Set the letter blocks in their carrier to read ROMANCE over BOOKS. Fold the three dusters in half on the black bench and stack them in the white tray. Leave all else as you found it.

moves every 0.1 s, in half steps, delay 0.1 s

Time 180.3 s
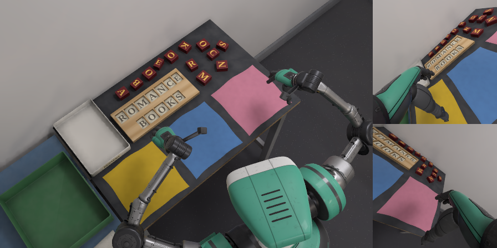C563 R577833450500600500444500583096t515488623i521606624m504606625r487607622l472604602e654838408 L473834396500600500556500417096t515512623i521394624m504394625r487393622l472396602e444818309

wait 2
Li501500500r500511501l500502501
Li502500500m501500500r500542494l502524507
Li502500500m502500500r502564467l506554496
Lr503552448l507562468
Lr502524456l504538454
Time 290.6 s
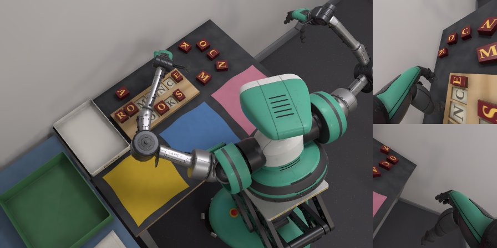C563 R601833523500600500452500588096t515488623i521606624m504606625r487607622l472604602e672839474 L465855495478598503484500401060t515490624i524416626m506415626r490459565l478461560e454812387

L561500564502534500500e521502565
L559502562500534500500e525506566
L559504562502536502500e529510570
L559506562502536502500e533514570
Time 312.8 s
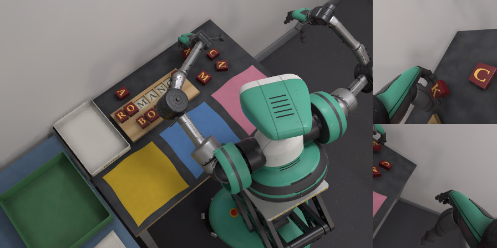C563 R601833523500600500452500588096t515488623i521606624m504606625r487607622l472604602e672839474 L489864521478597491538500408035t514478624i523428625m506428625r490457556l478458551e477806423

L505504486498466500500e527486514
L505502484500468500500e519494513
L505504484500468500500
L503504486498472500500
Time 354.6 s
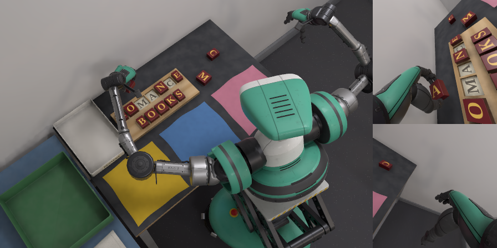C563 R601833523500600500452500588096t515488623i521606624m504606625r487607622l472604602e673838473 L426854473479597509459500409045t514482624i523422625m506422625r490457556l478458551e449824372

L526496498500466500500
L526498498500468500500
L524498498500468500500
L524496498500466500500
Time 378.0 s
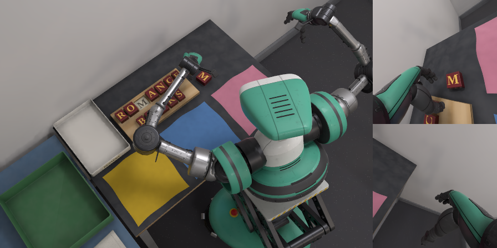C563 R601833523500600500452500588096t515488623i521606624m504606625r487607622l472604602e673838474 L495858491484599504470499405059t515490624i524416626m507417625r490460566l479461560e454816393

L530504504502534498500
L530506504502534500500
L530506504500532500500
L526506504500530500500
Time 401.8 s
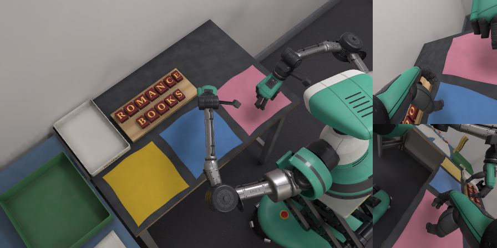C563 R571858451502600502423503436047t515516624i524578625m506578626r490540566l479539559e655840506 L512849446494600498490498400050t515485624i524421626m506421625r490460566l478461560e518822342

R500514498 L537508545500528496500
R500512498 L537506545502528498500
R500512498 L537506547502528498500
R502514500 L537506547500528498500
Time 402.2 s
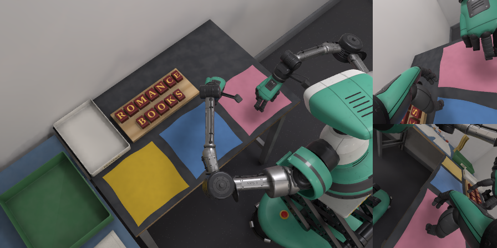C563 R571861451502600501423503436050t515515624i523579625m506580625r490540566l478539560e656842506 L520850456496600499469498405050t515485624i524421626m506421625r490460566l478461560e516821352

R502514500 L537506545500530498500e496494556
R500514500e502502502 L537506545502530498500e500492554
R500512498 L537506547502528498500
R500510498 L539504547500528498500
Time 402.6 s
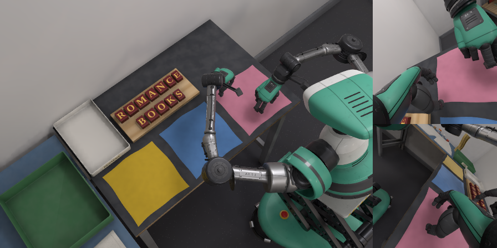C563 R571865451502600501423503436050t515515624i523579625m506580625r490540566l478539560e657843506 L528852467498600500449499414050t515485624i524421626m506421625r490460566l478461560e515820365

R500514500 L539506545500530498500
R500514502 L537508545500530496500
R500514500 L535512548500528496500
R500514500 L535526548500522498500
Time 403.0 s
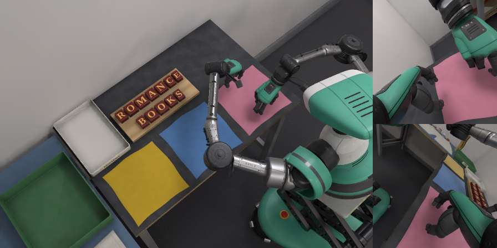C563 R571867451502600501423502436050t515515624i523579625m506580625r490540566l478539560e657844506 L537854477500600500431500428050t515485624i524421626m506421625r490460566l478461560e516821379

R500514500 L533542544500518500500e513514549
R502512500 L522552531e508516530
R502510498 L511556515502502500500e503516512
R500506498 L504546506502500500500e500518500
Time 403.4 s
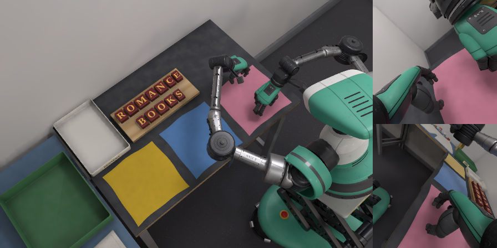C563 R571870451502600501423502436050t515515624i523579625m506580625r490540566l478539560e658846506 L543863485500600499423500436050t515485624i524421626m506421625r490460566l478461560e519824390

R500504498 L502532500e498514498
L500522500
R500502500 L498512502
L500502500
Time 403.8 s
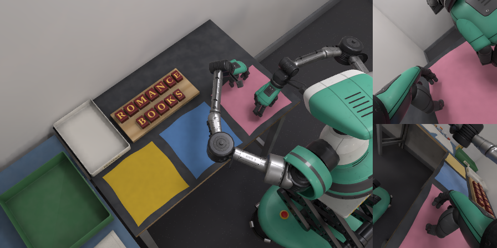C563 R571872451502600501423502436050t515515624i523579625m506580625r490540566l478539560e658846506 L543870486500600500423500436050t515485624i524421626m506421625r490460566l478461560e519827390

L502500498
hold
R500500500
hold
hold
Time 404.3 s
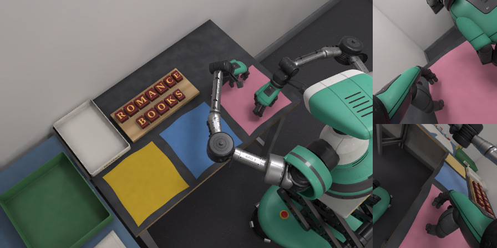C563 R571872451502600501424502436050t515515624i523579625m506580625r490540566l478539560e658846506 L543870486500600500423500436050t515485624i524421626m506421625r490460566l478461560e519827390

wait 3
R500504502 L500504500
R500508502498500502500 L498510500502502498500
R502510502 L498512502
R502510502498500502500 L498510502
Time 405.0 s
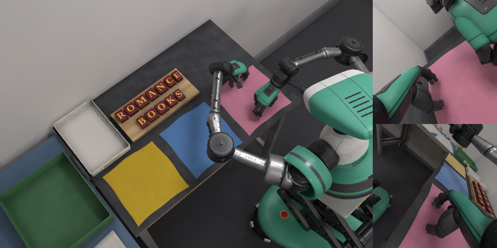C563 R571873451501600501424502436050t515515624i523579625m506580625r490540566l478539560e659847506 L543871486501600500423501436050t515485624i524421626m506421625r490460566l478461560e519828390

R502508502 L500510500500500498500
R500508500 L500508500
R500506500 L500506500
R500506500 L500506500
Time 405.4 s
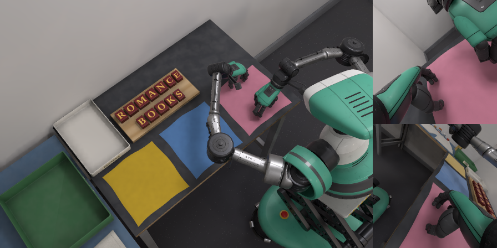C563 R571875451500600500424500436050t515514624i523579625m506580625r490540566l478539560e660848506 L543874486502600500423502436050t515485624i524421626m506421625r490460566l478461560e519830390

R500508500 L500508500
L500508500
R500506500
L500508500
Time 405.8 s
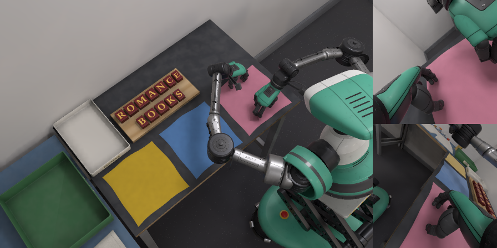C563 R571875451501600500424501436050t515514624i523579625m506579625r490540566l478539560e660848506 L543874486502600501423502436050t515486624i524421626m506421625r490460566l478461560e519830390

hold
hold
Rt500501501
hold
Lt501500501
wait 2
R500508500502500500500 L500510500498500502500
R500508500502500496500 L500510502496500504500t502500500
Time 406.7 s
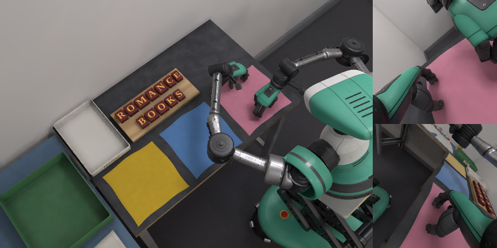C563 R571875451501600501423501436050t515514625i523579625m506579625r490540566l478539560e660848506 L543874486501600500423501436050t514486625i524421626m506421625r490460566l478461560e519830390

R498508500502500496500t501500500
R498506500 L498508500498500500500
hold
hold
Rm500500501
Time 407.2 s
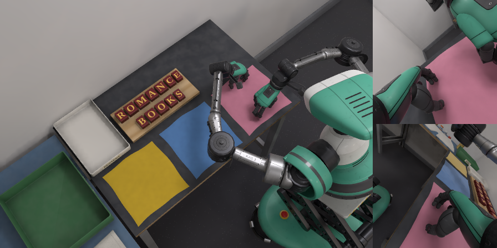C563 R571875451502600502424503436050t515514625i523579625m506579625r490540566l478539560e659847506 L543874486499600499423499437050t515486625i524421625m507421625r490460566l478461560e519829391

Ri501501501 Lt501500499
Rt501501499 Li499499500
Rm500501501
Lt499500500m499499501
hold
Rt500503501i500497500m500497501 Lt499497500i500502500m500502500
R500508502t500505501i500494500m500495500 Lt500495500i500505500m500505500
Rm500495500 L498508500500500500500
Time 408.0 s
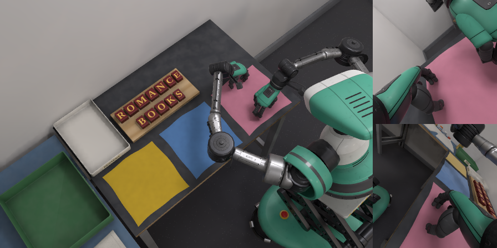C563 R571875451502600502423502436047t516516624i524578626m506578626r490540566l478539560e659848506 L543874486500600499423499437048t515485624i524421625m506421625r490460566l478461560e519829391

R502508502500500498500t499505500i500494500m500494500 Lt500496500i500505500
Rt499505500i500496500 L496510498t500496500i500505500m500505500
Ri500498499m500494499 Li500505500m500505500
Rt500506499m500497499 L498508498
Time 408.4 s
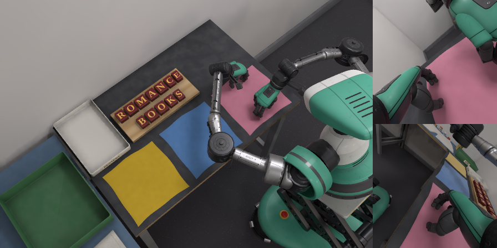C563 R571874451501600501423502436041t515519625i524574626m506575626r490540566l478539560e659848506 L543874486500600500423500437043t515482624i524424626m506424625r490460566l478461560e519830391

Rt500507499m500499499 Lt500496500i500506500m500501500
Rm500501500 L496510498t500496500i500506500
R498506500t500506499i500497500m500497500r500500499l500500499 Li500506500
Rt501519495i499490499m499491498r500500497l501500498 Lt499496500i500502499
Rt503532489i498484496m499485495l501500497
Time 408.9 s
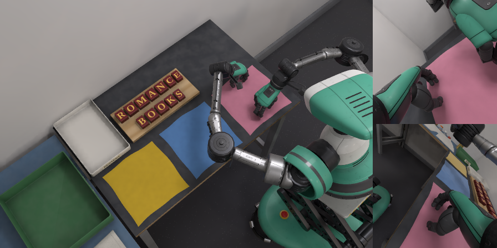C563 R571875451502600502423503436038t515521625i524575625m507573625r490540566l478539560e659848506 L543874486500600500423500436038t516478624i524425626m506425625r490460566l478461560e519830391

Rt503531488i498482496m499484495r500500497 L496508496t499496500
Ri498484496m500488496r500500497l501500497 L498508498t499496500i500501500m500501500
Rt501509497i499491498m500492498r500500497 Lm500501500
R500502500t501507499i499491498m500494499r500500497l500500498 Lt499496500
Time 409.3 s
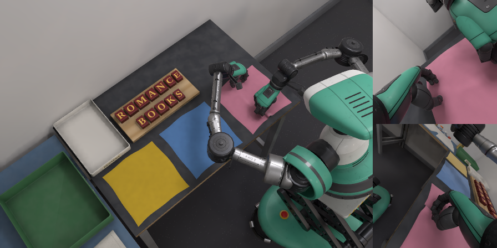C563 R571875451502600501424503436000t517553614i522559622m506556620r490540563l479540557e659848506 L543874486500600500423500436035t516475624i524427625m506423625r490460566l478461560e519830391

Rt501508498i499490497m500494499r500500497l500500498 Lt499495500
R500500502t498483509i502503503m501505505r500500505l500499505 L500500500500500500500m500501500
Rt498486508i502502502m501503504 Lt499494500
R500502500t498488507i501500501m500501503 Lt500494499
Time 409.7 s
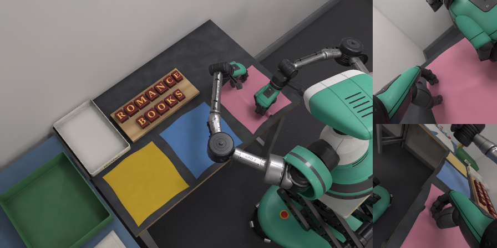C563 R571875451502600502423503436000t517552617i523559624m506554622r490540561l479539555e659848506 L543874486500600499423499436033t515473625i524426625m506423625r490460566l478461560e519829391

Rt499498503i500498501m500497501 Lt500495500
Rt499501501i500498501m500496501 Lt500494499
Rt500503501i500497501m500496501
Rt500504500i500495500m500495500 Lt500495500
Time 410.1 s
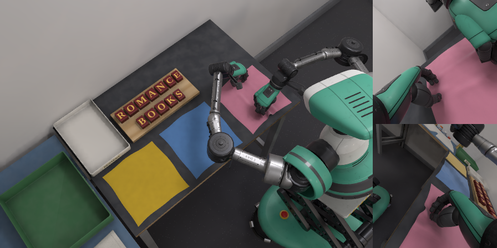C563 R571875451502600502423503436000t515542624i523557625m506555625r490540566l479539560e659848506 L543874486500600500423499436028t515468625i524426625m506424625r490460566l478461560e519830391

Rt500504500i500494500m500499500 Lt500496500
Ri500494499m500500499
Ri500493499 Lt500494499
Rt500510497i499494498m500495498l500501499
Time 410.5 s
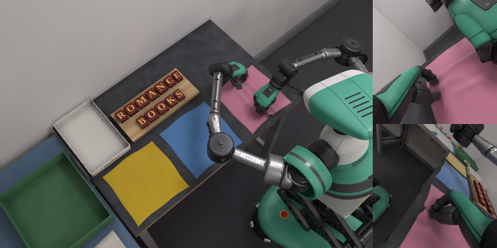C563 R571874451502600502424502436000t515544625i524554626m507554626r490540566l479539560e659848506 L543874486500600500423500436025t515465625i524426625m506424625r490460566l478461560e519830391

Rt502523491i497489495m499489495r500500498l500500498
Rt504535483i495483492m498484492r500500497l501500497 Lt500497500
Rt505536480i495482491m498483490l501500497 Lt500497500
Rt505534481r500500497
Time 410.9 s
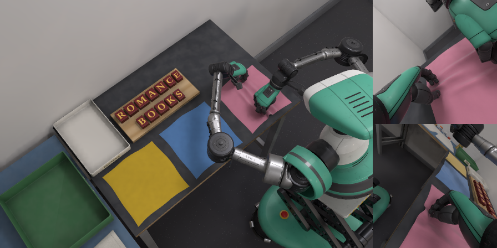C563 R571875451502600501424502436000t515548624i523553626m507553625r490540564l479539558e659848506 L543874486500600500423500436020t515460624i524426625m506424625r490460566l478461560e519830391

Rt505535481i498480491r500500497l501500497 Lt500495500
Rr500500497l500500498
Rr500500497l500500498
Rt505532482i496481491r500500497l500500498 Lt499497500
